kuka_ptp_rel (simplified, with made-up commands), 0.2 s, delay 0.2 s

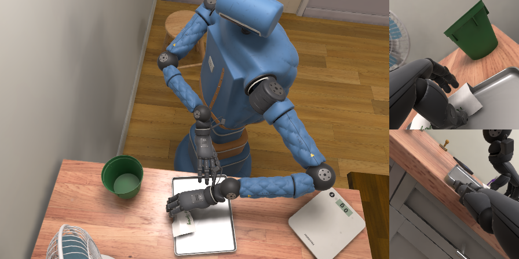R joints 64 -17 -96 88 -153 46 -135, 265 325 989, 8 31 -95, 24 92 32, 27, tips 58 103 74, 33 143 96, 6 151 102, -22 143 98. L joints 116 107 -126 122 52 -26 29, 433 468 1057, 37 -3 -93, -92 9 -37, 46, tips 18 -17 123, 26 -79 125, 6 -80 125, -15 -77 121. Torso joints 444. Camera 543 742 2161, -21 -44 -87, -94 32 7

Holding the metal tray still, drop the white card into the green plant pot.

R: GRIP(12.3)
R: SET_ring({ring_x -0.9, ring_y 0.9, ring_z -1.0})
L: PTP_REL {A1 0.01, A2 -0.04, A3 0.07, A4 0.00, A5 0.08, A6 -0.07, A7 -0.02}
L: GRIP(44.9)
